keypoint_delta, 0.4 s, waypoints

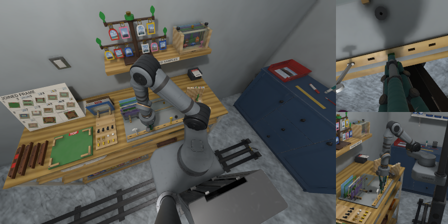R -133 787 362, -1 100 1, 65 0 76, 11. Camera 860, 0 84 54, 100 0 0

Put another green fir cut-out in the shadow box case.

R510399506504499506492500489
